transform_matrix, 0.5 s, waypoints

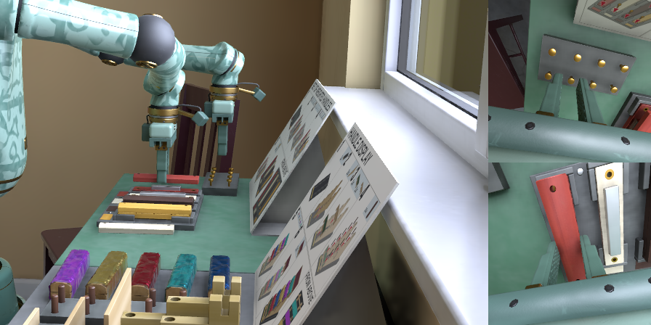R 440 59 58, 0 0 -100, -23 -97 0, 29. L 599 200 88, 0 0 -100, -23 -97 0, 21. Camera 235 -1672 460, 21 95 -21, 98 -21 4
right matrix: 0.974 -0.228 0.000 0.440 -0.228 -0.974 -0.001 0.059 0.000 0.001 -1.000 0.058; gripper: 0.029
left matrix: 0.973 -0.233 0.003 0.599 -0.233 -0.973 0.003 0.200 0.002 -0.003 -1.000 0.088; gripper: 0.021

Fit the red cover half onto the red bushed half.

right matrix: 0.973 -0.232 0.002 0.439 -0.232 -0.973 0.002 0.059 0.002 -0.002 -1.000 0.053; gripper: 0.000
